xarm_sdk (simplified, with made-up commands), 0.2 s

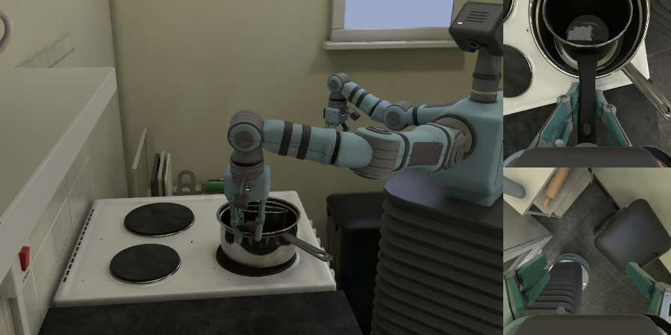R 553 -211 914, 0 0 -100, 0 -100 0, 120. L 259 626 1027, 10 -15 -98, -86 -51 -1, 24. Camera -352 1361 1546, 59 -72 -37, -77 -63 0
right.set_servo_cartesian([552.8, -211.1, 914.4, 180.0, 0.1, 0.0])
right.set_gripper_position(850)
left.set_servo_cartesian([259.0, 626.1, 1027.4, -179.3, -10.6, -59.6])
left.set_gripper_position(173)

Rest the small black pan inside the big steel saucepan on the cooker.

right.set_servo_cartesian([552.5, -211.6, 914.5, 180.0, 0.0, 0.0])
left.set_servo_cartesian([258.2, 624.7, 1023.7, -179.3, -11.0, -59.5])
left.set_gripper_position(7)
